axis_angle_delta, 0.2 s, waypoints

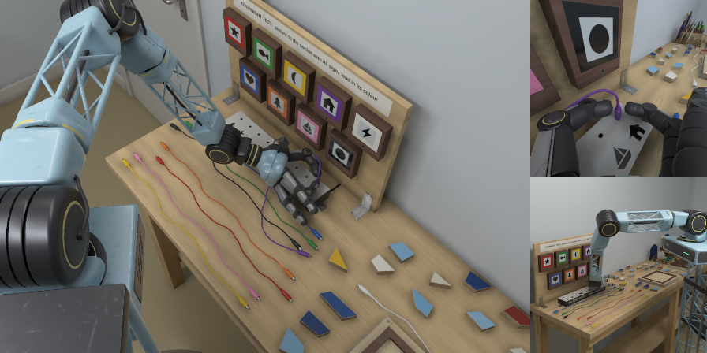R 483 -513 71, -29 -91 -31, -95 30 -1, 17, tips 0 -21 157, 30 121 160, 0 19 160, -30 124 157. Base. Camera -302 -284 1156, 60 -6 -80, -10 -99 0

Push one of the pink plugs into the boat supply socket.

position: 0.0 0.3 0.2; gripper: 1.7; thumb: 0.0 0.0 0.0; index: 0.0 0.4 -0.4; middle: 0.0 0.0 0.0; ring: 0.0 0.0 0.0
base: 0.0 0.0 0.0
